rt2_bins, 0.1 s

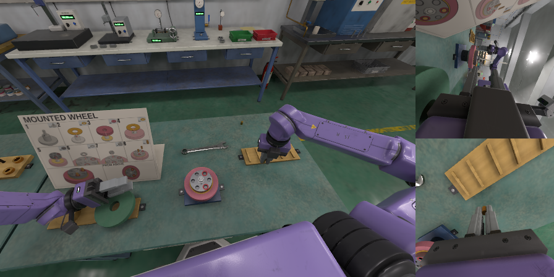R 358 -315 92, 0 -2 -100, -47 -88 2, 11. L 371 194 127, 10 -100 0, 0 0 100, 32. Base. Head -14 50. Camera 124 -20 585, 62 -16 -77, -25 -97 0

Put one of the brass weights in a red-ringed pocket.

0 128 147 133 128 128 135 235 128 128 128 128 128 128 169 128 128 128 128 128
